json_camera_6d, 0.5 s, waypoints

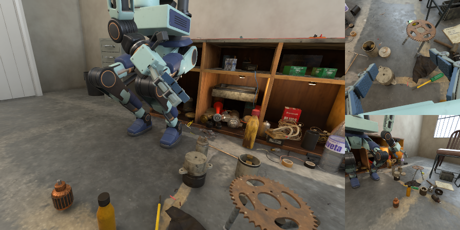R 28 -43 472, 64 77 -5, -26 15 -95, 122. Camera 477, 5 -94 -34
{"arm": {"position": [0.028, -0.043, 0.472], "rotation": [0.725, -0.620, -0.299, -0.261, 0.155, -0.953], "gripper": 0.122}}

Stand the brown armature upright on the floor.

{"arm": {"position": [-0.083, 0.006, 0.442], "rotation": [0.608, -0.483, -0.630, -0.653, 0.149, -0.743], "gripper": 0.117}}
